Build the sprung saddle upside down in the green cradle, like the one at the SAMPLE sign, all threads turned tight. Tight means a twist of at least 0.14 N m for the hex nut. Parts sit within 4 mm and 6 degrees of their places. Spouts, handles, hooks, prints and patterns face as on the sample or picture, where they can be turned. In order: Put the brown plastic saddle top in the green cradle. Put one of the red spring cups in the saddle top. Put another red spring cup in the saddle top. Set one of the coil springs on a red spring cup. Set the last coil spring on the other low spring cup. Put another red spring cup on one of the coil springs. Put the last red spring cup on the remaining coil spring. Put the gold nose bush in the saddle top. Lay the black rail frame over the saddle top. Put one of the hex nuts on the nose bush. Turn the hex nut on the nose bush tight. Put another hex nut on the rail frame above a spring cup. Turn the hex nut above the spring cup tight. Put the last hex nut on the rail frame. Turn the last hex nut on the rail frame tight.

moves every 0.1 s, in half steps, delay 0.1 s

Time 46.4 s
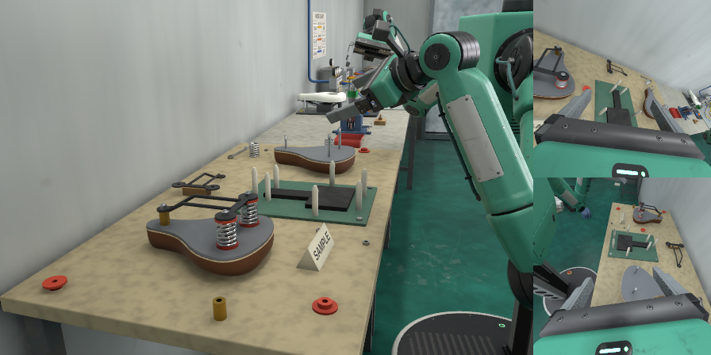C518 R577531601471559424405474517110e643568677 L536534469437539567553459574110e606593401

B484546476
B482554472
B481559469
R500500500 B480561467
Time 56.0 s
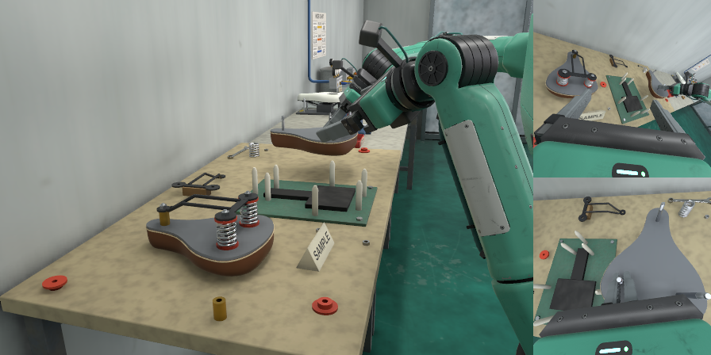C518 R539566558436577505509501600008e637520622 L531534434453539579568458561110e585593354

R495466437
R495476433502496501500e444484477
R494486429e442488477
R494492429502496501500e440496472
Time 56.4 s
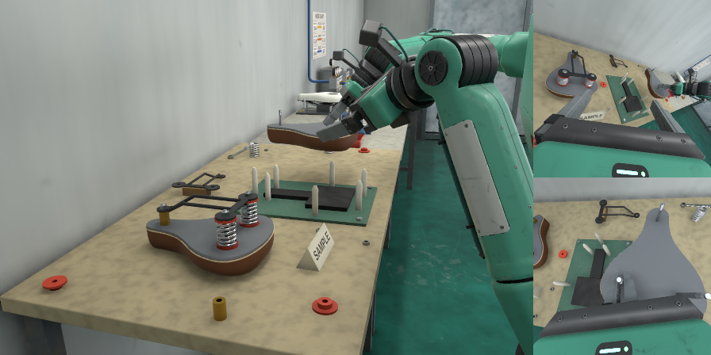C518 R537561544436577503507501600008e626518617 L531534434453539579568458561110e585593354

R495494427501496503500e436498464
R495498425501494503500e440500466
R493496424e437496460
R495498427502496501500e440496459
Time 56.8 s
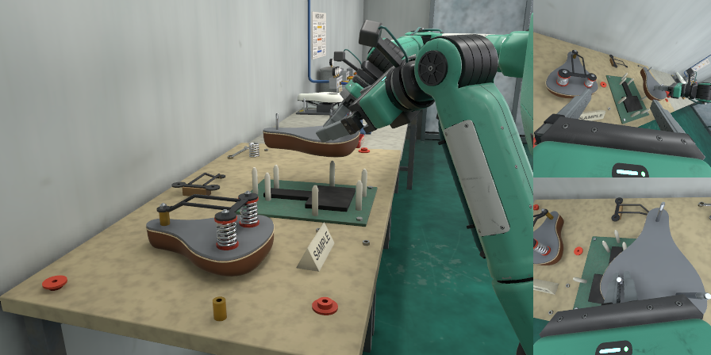C518 R536561528436577501504501600008e613517609 L531534434453539579568458561110e585593354

R494498429502496501500
R494496429502496501500
R496494427501496503500
R497498434501496503500
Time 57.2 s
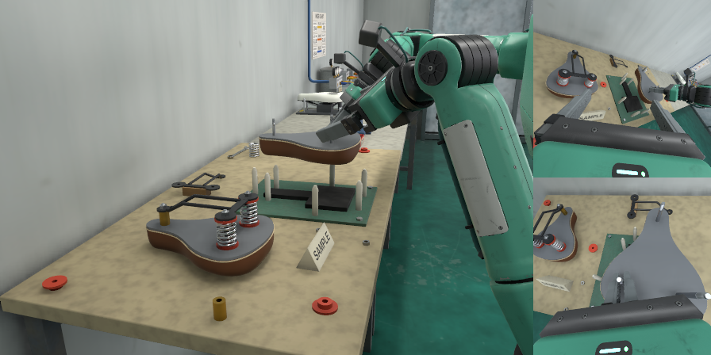C518 R534561512436577500501501600008e601517599 L531534434453539579568458561110e584593354

R497504444502496501500e460502462
R498510461e473502474
R501514479e483506482
R504514493e492510491
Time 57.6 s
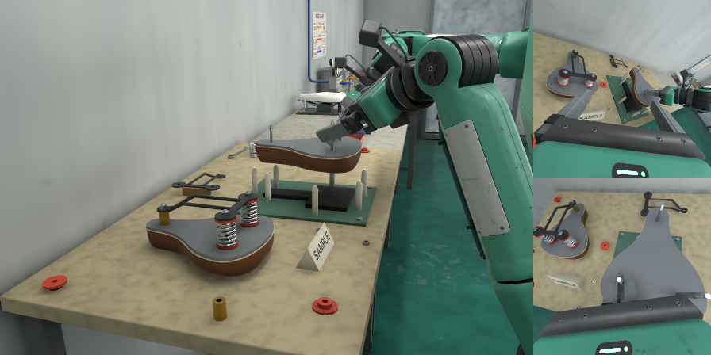C518 R533563504436577499499501600008e595518593 L531534434453539579568458561110e585593354

R504508499e497504497
hold
hold
hold
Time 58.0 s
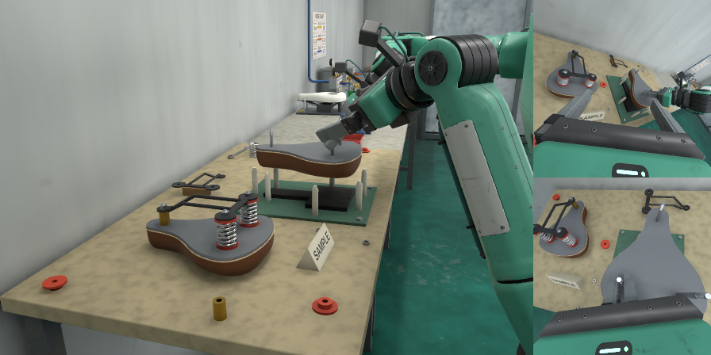C518 R533565503436577499499501600008e594519592 L531534434453539579568458561110e585593354

R502496501
hold
R504502501
R504510501
R504524501
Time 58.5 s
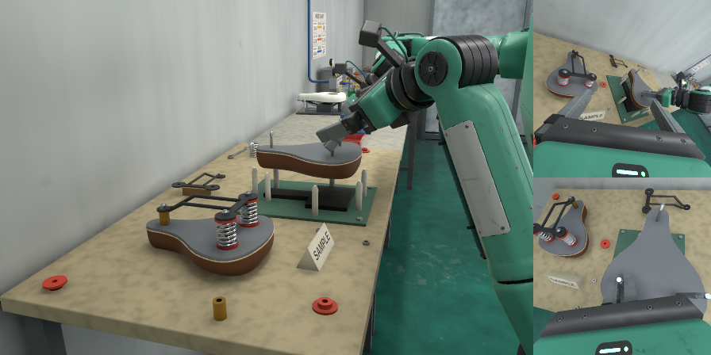C518 R533567503436577499499501600008e594520592 L531534434453539579568458561110e585593354

R504534501
R504538501
R503536503
R504532501
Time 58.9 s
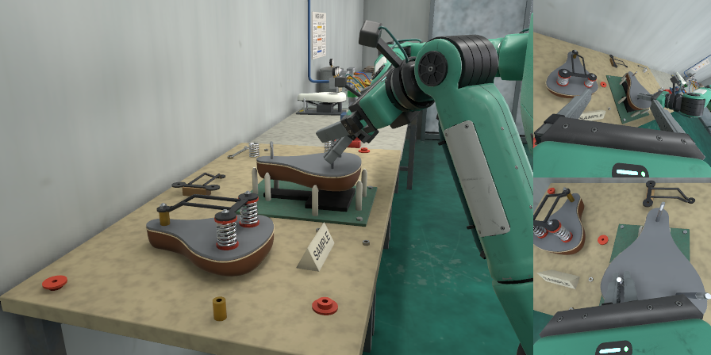C518 R533574503436577499499501600008e594524592 L531534434453539579568458561110e585593354

R504524501
R504520501
R504518501
R504512501e499502502
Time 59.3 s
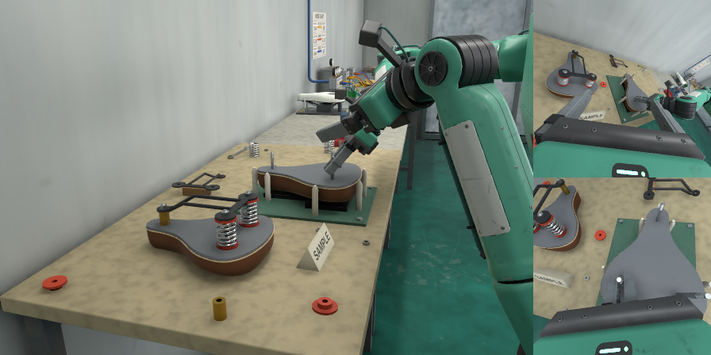C518 R533581503436577499499501600008e594530592 L531534434453539579568458561110e585593354

R504504501
R502498501
hold
hold
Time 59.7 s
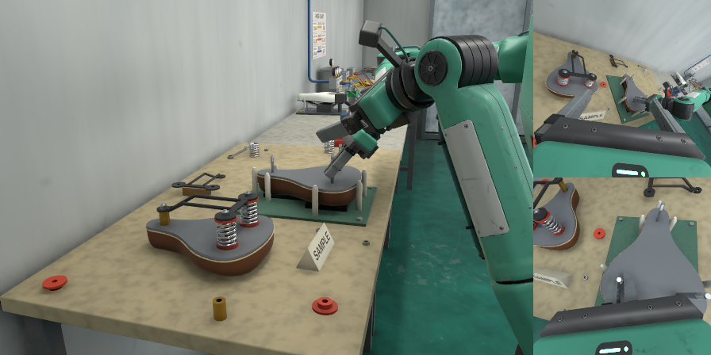C518 R533582503436577499499501600008e594529591 L531534434453539579568458561110e584593354

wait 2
R503498503
hold
R505498504
R503498503
hold
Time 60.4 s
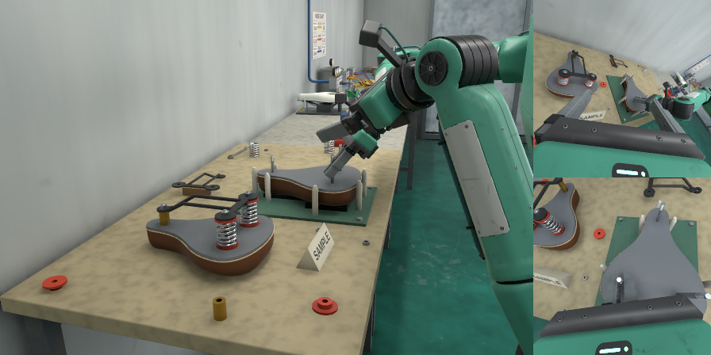C518 R534582503436577499499501600008e594529592 L531534434453539579568458561110e584593354

hold
R501500503500500500521
hold
hold
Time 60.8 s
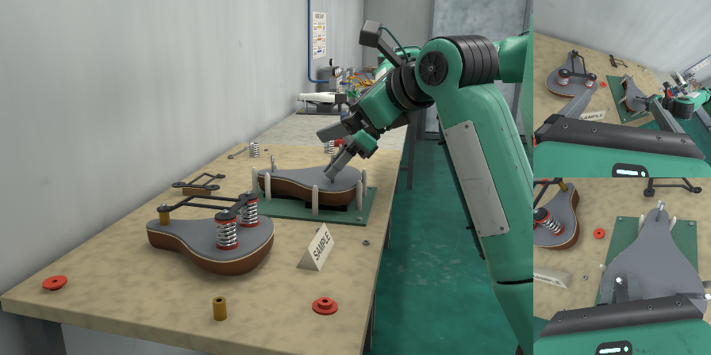C518 R533582504436577499499501600029e594530592 L531534434453539579568458561110e584593354

hold
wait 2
R504488501500500500516
R504474501
R503452503
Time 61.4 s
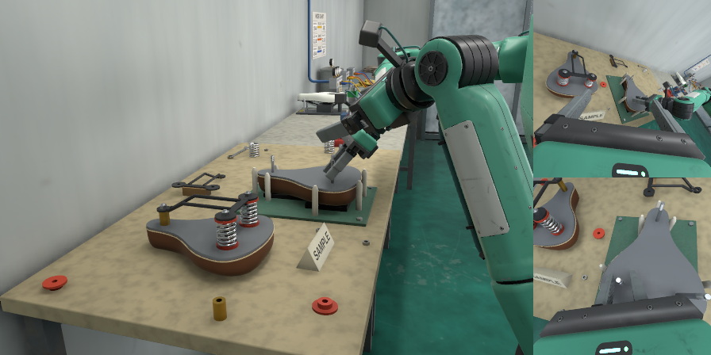C518 R533582504436577499499501600035e594529592 L531534434453539579568458561110e584593354

R504436508
R507422517500502500500e510452516
R511416531499506502500e519444519
R519430551499510502500 Le500500500
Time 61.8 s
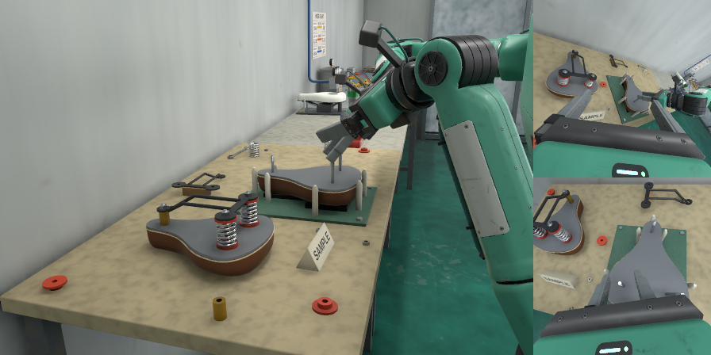C518 R534569505436577499500501600045e595522594 L531534434453539579568458561110e585593354

R526456568500512500500
R531478586500516500500
R536504596501520498500
R537516600501520498500
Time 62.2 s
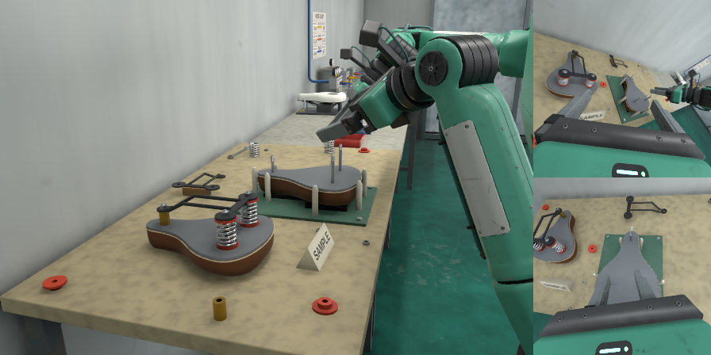C518 R539559521436577506510501599045e608516606 L531534434453539579568458561110e585593354

R537520600500520500500e577512553
R538522601500520500500e582508550
R538524601500520500500
R538526601500518500500
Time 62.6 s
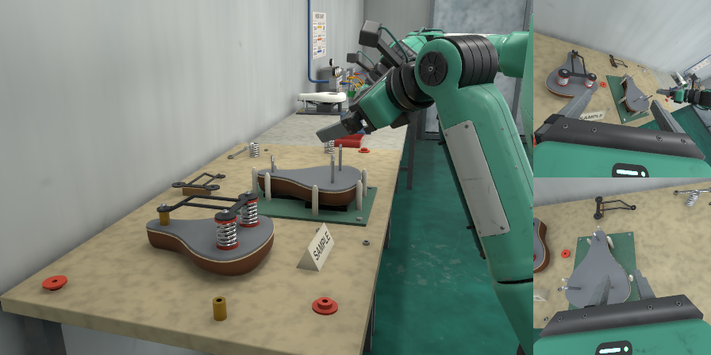C518 R547564543438577515525501597045e626519617 L531534434453539579568458561110e585593354

R537528598500518500500
R537528598501520498500e585512530
R538528597501520498500e586508526
R537528598500520500500e586508520
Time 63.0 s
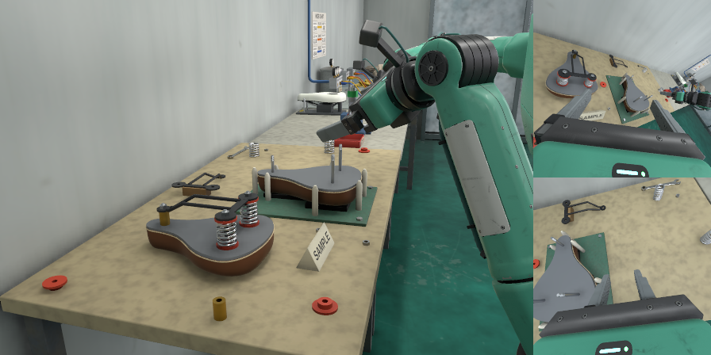C518 R553569561441578522536501593045e640522623 L531534434453539579568458561110e585593354

R539530599500520500500e585508515
R539528599500520500500
R539528599500518500500
R540528597501518498500
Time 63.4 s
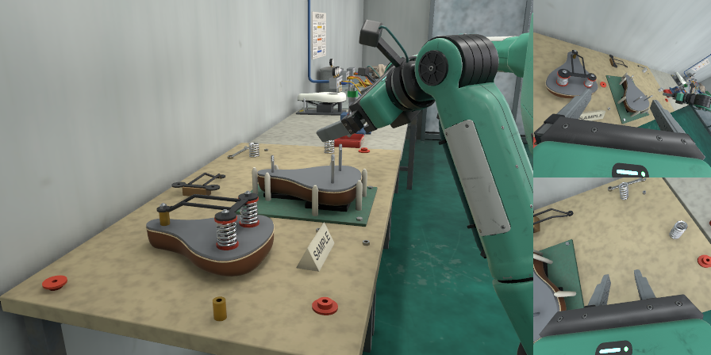C518 R562576585445578531551502586045e664524627 L531534434453539579568458561110e585593354

R538526597501520498500
R538526597500520500500
R538528597500520500500
R540528595502518501500
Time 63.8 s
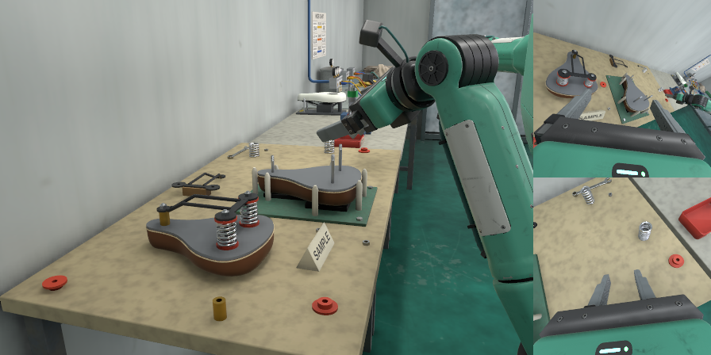C518 R569582605450578538562502578045e678525627 L531534434453539579568458561110e585593354

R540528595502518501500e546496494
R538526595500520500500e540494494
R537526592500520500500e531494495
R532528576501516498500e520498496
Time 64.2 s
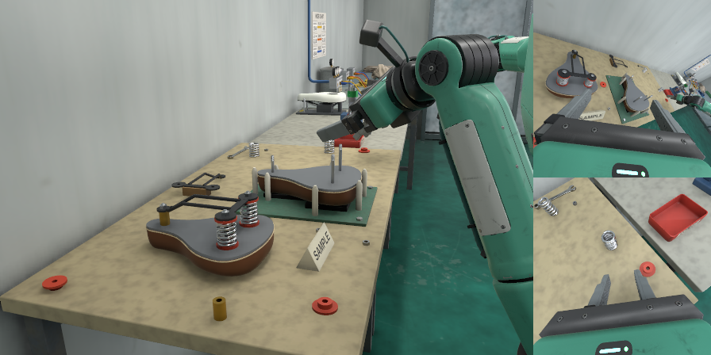C518 R577589626456578545573502568045e688524626 L531534434453539579568458561110e585593354

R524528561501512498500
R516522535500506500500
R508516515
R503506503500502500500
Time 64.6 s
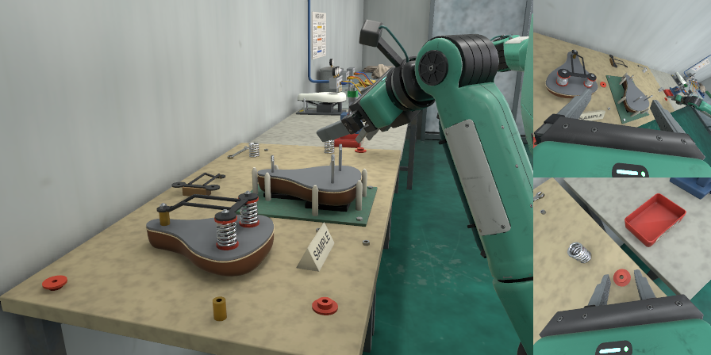C518 R581594637460578547577501563045e690524626 L531534435453539579568458561110e585593354

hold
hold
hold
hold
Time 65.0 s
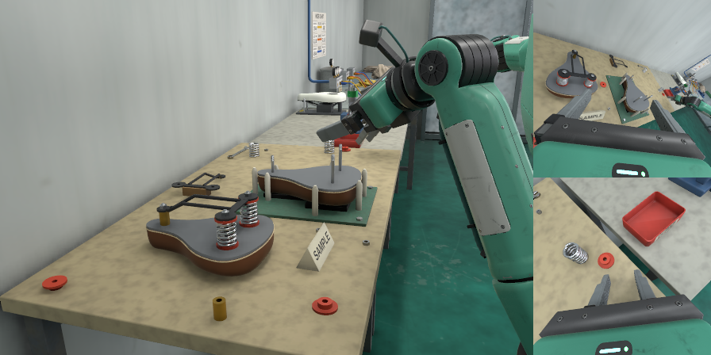C518 R581595637460579548578501563045e690525626 L531534434453539579568458561110e585593354

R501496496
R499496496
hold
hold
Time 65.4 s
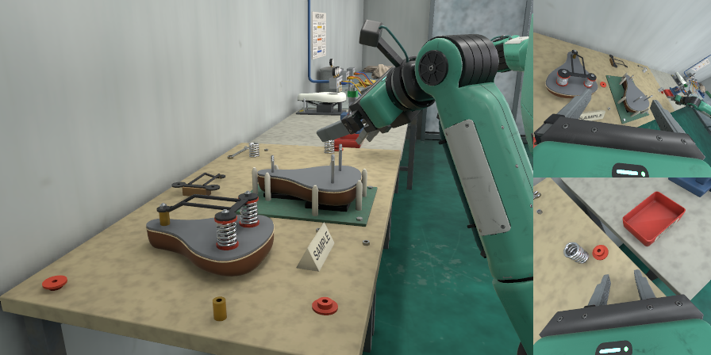C518 R581595637460579548578501563045e690525626 L531534434453539579568458561110e585593354

hold
R498498499500496500500
R494496500500490500500
R488496504502482501500
R481496506501474503500
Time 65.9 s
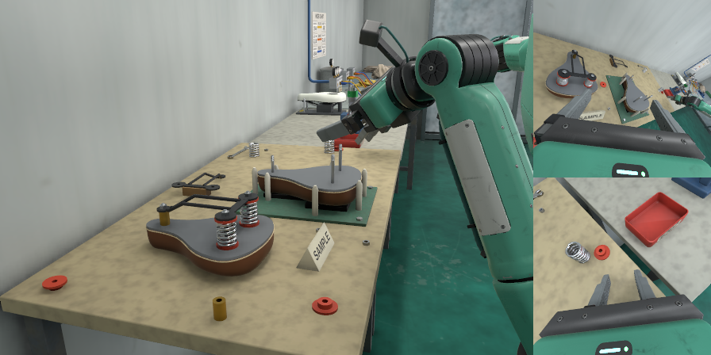C518 R580595637459579546576501565045e690525626 L531534434453539579568458561110e585593354

R477496507499470502500
R474494508500466500500
R472496508500464500500
R473498506499464502500
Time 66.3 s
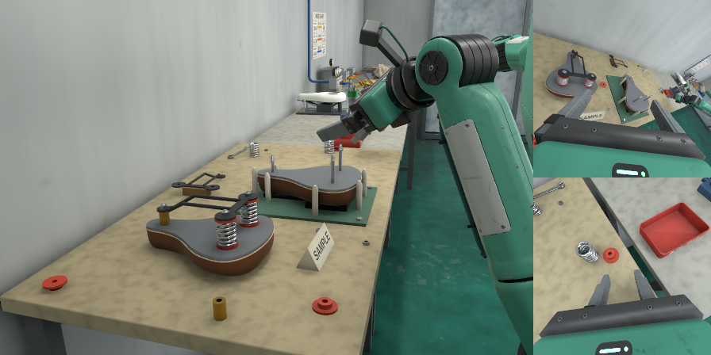C518 R574594639448578535558501582045e691524625 L531534434453539579568458561110e585593354

R475500506499466502500
R475500506502466501500
R475502506502464501500
R475502506499464502500
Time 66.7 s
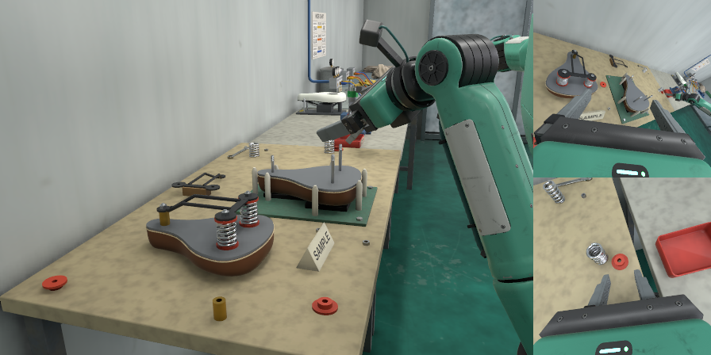C518 R568595641440577521535501594045e689525626 L531534434453539579568458561110e585593354

R477504507499464502500
R475504505500464500500
R478506503502466501500
R478506503501466503500
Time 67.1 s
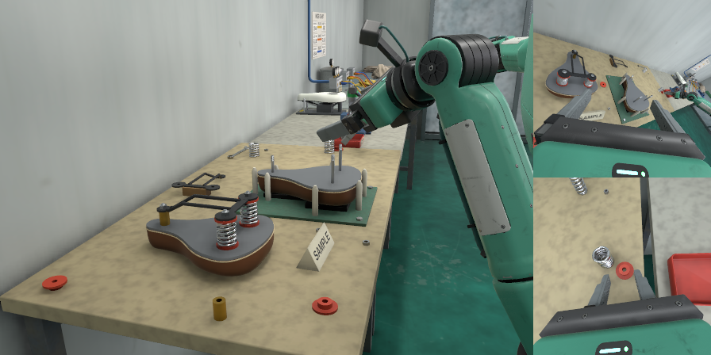C518 R563596643436577505510502599045e684525626 L531534435453539579568458561110e585593354

R480508504499470502500
R484510503499474502500
R490512499502482501500
R496512499502492501500
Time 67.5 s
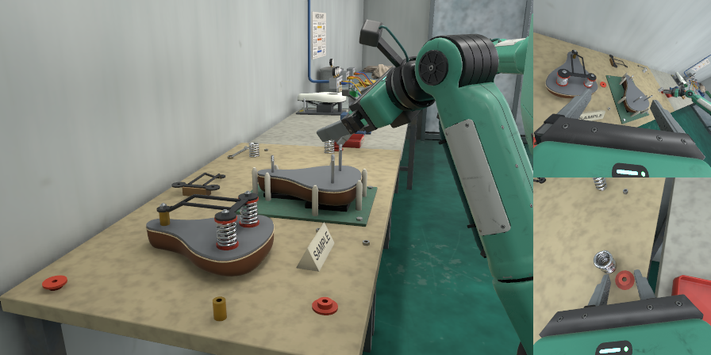C518 R559598644435576493490501599045e679528627 L531534435453539579568458561110e585593354

R499508497e487498502
R503506499500500500500
hold
hold
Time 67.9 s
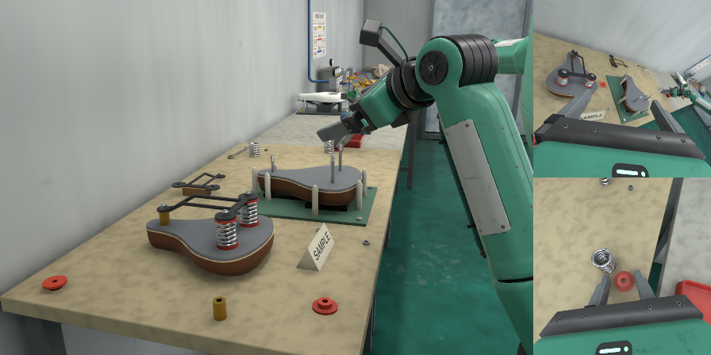C518 R558600644435576492488501599045e678527627 L531534435453539579568458561110e585593354

hold
R501498498500500500460
R501498498500500500460
R501498498500500500466
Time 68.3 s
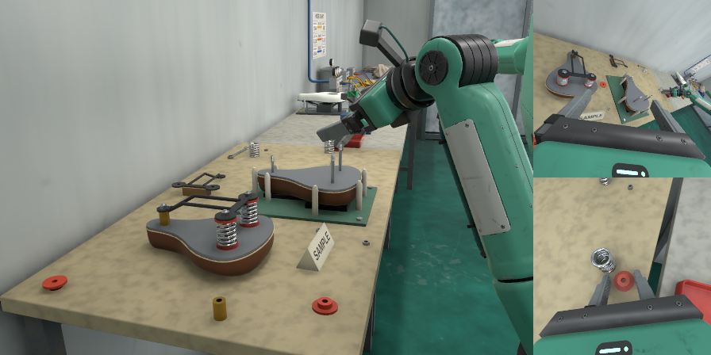C518 R558600644435576492488501599024e678527627 L531534435453539579568458561110e585593354

hold
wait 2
R503488499
R503474499
R501450498
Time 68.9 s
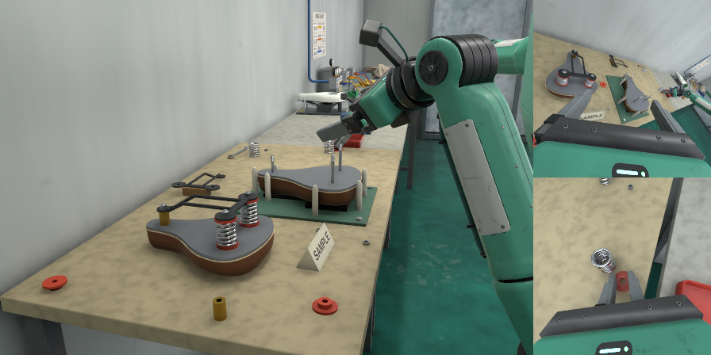C518 R558599644436576492488501599022e679527627 L531534435453539579568458561110e585593354

R500432494
R500420481
R499418466
R494428441501502498500
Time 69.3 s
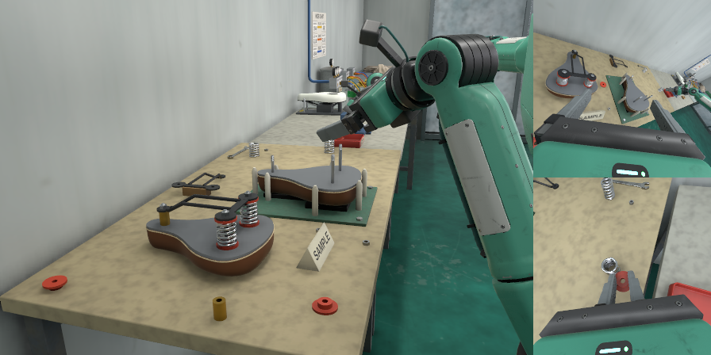C518 R558585642435576492488501599022e682524627 L531534435453539579568458561110e585593354

R488442420
R486460403500504500500
R486472394
R487478393500502500500
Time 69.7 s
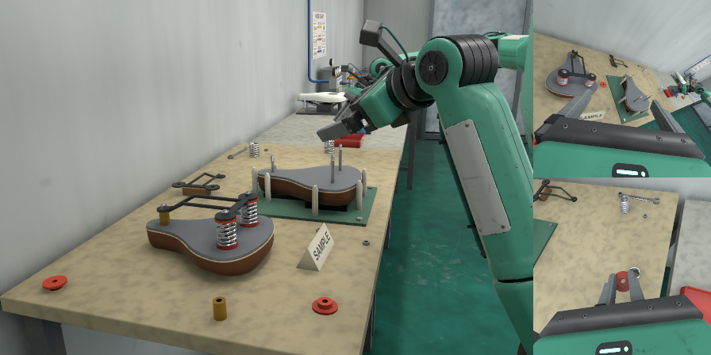C518 R556575627436576493490501599022e683522627 L531534434453539579568458561110e585593354

R487480393500502500500e473490504
R485480392500504500500e465490505
R483480391499504502500e458490501
R486482390
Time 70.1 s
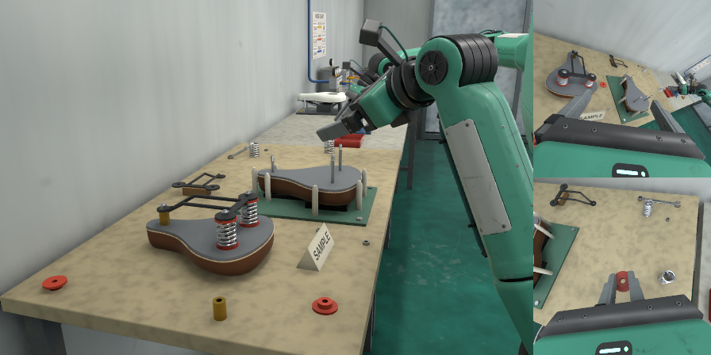C518 R553571602436577495492501600022e676520627 L531534434453539579568458561110e585593354

R486478390500502500500
R485478392500504500500
R485480392
R486480390500504500500e414488493
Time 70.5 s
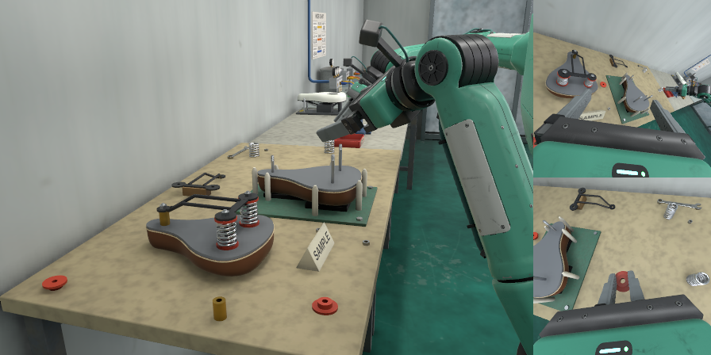C518 R550567579436576496494501600022e662519627 L531534434453539579568458561110e585593354

R486480390e407486488
R485480392499502502500e403486481
R486480390497502501500
R487482391498504499500
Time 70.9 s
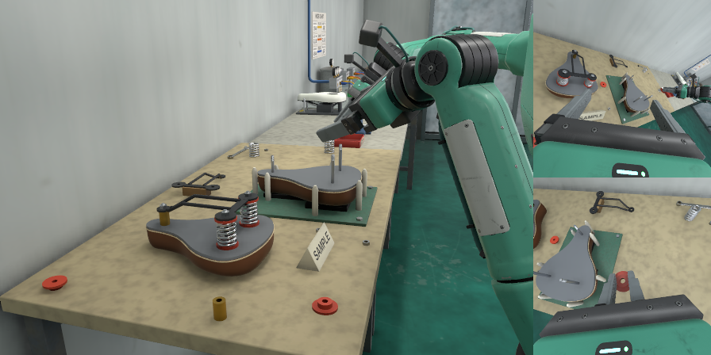C518 R547564556436576497496501600022e643516623 L531534434453539579568458561110e584593354

R487484391
R489490399500502500500e395490453
R491494413499502502500e410492454
R493504437e436498464
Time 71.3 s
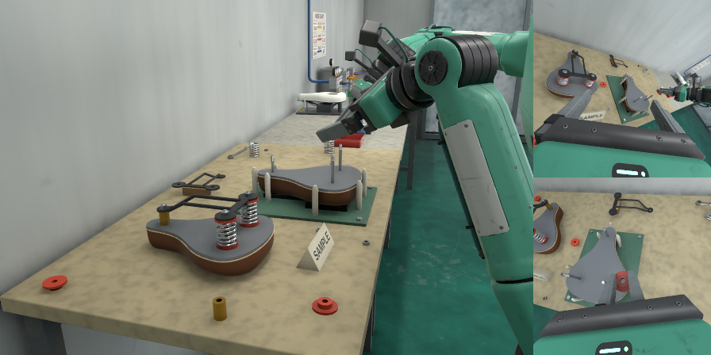C518 R544561534436577498499501600022e621514614 L531534434453539579568458561110e585593354

R497514463
R501514485500500500500
R501508496
R502504501
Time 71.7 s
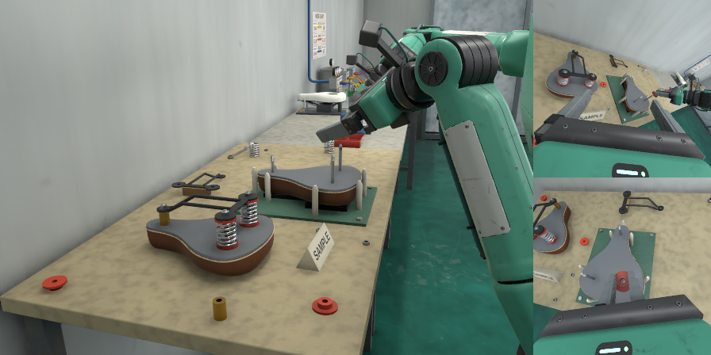C518 R543563526436577499499501600022e616516611 L531534434453539579568458561110e585593354

hold
hold
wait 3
R503500503
hold
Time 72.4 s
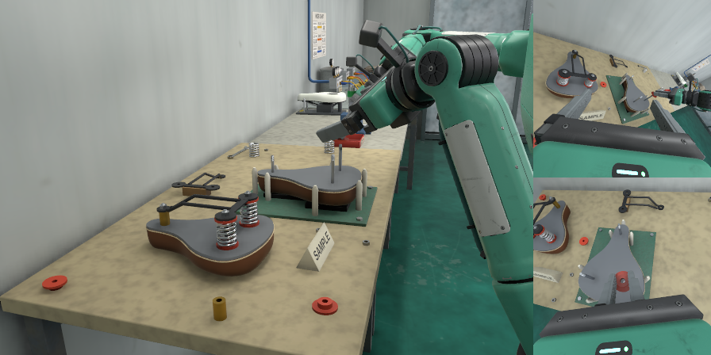C518 R543564527436577499499501600022e616516611 L531534434453539579568458561110e585593354

R504498501
hold
hold
R502502501
R502504501
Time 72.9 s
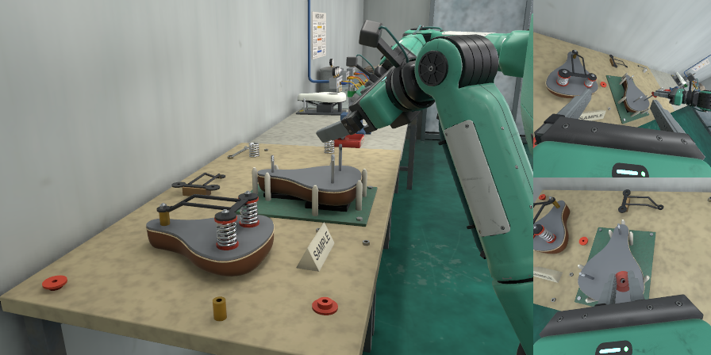C518 R543564527436577499499501600022e616516611 L531534434453539579568458561110e585593354

R502508501500502500500
R502510501
R502514501
R502518501
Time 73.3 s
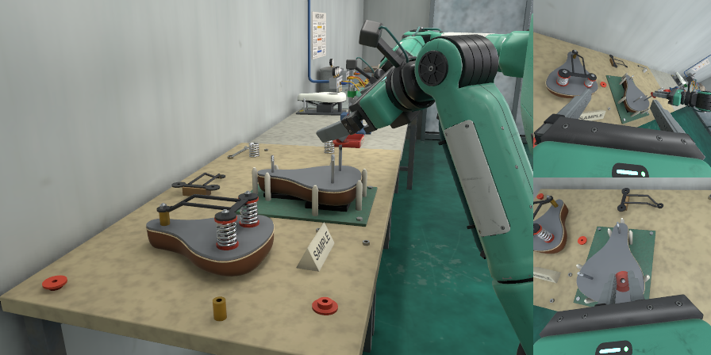C518 R543566527436577499500501600022e616518611 L531534434453539579568458561110e585593354

R504520501
R504520501
R503516499
R503510499
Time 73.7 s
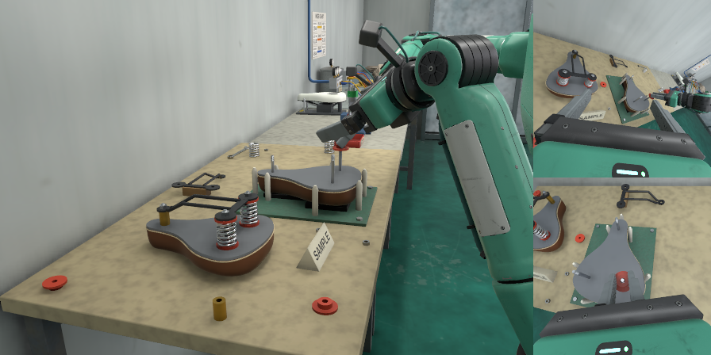C518 R543571527436577499500501600022e615521611 L531534434453539579568458561110e585593354

R502504501
hold
hold
hold
R503508499
